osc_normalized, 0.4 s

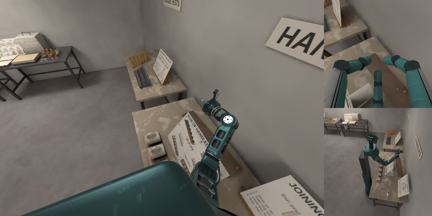R 517 463 347, 43 69 -58, 56 -71 -42, 30, tips 0 -24 152, 20 12 153, -20 12 152. Base. Head 70 48. Camera 59 74 892, 23 63 -74, 94 -34 0

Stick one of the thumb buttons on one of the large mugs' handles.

[0.047, -0.074, -0.061, -0.029, 0.062, -0.049, 0.59, 0.000, 0.000, 0.000, 0.000, 0.000, 0.000, 0.000, 0.000, 0.000, 0.000, 0.000, 0.000, 0.000, 0.000]
